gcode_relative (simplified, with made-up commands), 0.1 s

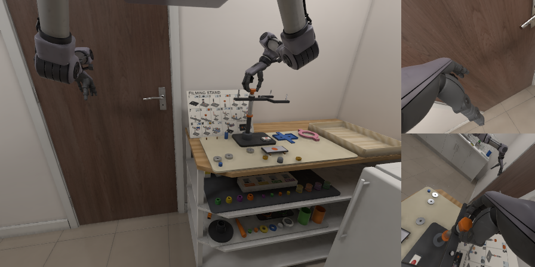R 450 -417 310, 0 0 -100, 0 100 0, 33, tips 15 20 124, 22 68 126, 5 68 125, -11 40 66, -27 38 59. L 592 425 272, 0 0 -100, -100 0 0, 96, tips 15 12 123, 26 -105 124, 5 -106 125, -16 -106 122, -40 -102 103. Base. Camera -480 37 471, 91 -17 -38, -19 -98 1

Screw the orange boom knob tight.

T1 G91 G1 X0.0 Y0.0 Z0.0 A0.0 B0.0 C0.0 S16.9
T1 M100 (thumb) 0.0 1.3 -0.5
T1 M100 (index) 0.0 -1.0 -0.5
T1 M100 (middle) 0.0 -1.2 -0.7
